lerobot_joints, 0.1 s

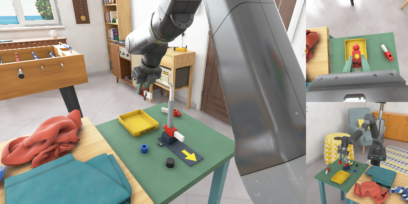R joints 29 46 63 6 46 -12, 641 -381 189, 40 -14 -90, -34 -94 0, 23. Torso joints 411. Base. Camera 183 185 493, 52 -73 -44, -82 -58 -1
{"j1.pos": 29.2, "j2.pos": 46.2, "j3.pos": 63.1, "j4.pos": 5.6, "j5.pos": 45.7, "j6.pos": -12.4, "grip.pos": 21, "t1.pos": 410.7, "forward.pos": 0.0, "left.pos": 0.0, "turn_left.pos": 0.0}

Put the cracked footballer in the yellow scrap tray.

{"j1.pos": 28.3, "j2.pos": 52.8, "j3.pos": 61.1, "j4.pos": 5.7, "j5.pos": 40.7, "j6.pos": -11.9, "grip.pos": 0, "t1.pos": 410.7, "forward.pos": 0.1, "left.pos": 0.2, "turn_left.pos": 0.0}
